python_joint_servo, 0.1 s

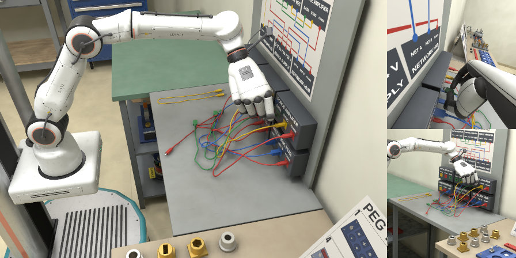R joints 3 27 70 -64 82 84, 768 -171 167, 35 -3 -93, -7 -100 1, 1, tips 27 51 155, 26 82 157, 9 64 87, -14 61 79, -32 60 71. Torso joints 320. Base. Camera 428 -953 775, 11 78 -62, 99 -16 -3
arm.servo_j([0.049, 0.464, 1.216, -1.122, 1.432, 1.474])
arm.gripper.move(0.001)
arm.move_thumb(0.027, 0.051, 0.155)
arm.move_index(0.026, 0.082, 0.157)
arm.move_middle(0.009, 0.064, 0.087)
arm.move_ring(-0.014, 0.061, 0.079)
arm.move_little(-0.032, 0.060, 0.071)
torso.move(0.320)
base.move(0.000, 0.000, 0.000)

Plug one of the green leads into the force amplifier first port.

arm.servo_j([0.048, 0.477, 1.195, -1.123, 1.439, 1.467])
arm.gripper.move(0.000)
arm.move_thumb(0.028, 0.062, 0.149)
arm.move_index(0.027, 0.072, 0.152)
arm.move_middle(0.009, 0.064, 0.088)
arm.move_ring(-0.015, 0.061, 0.078)
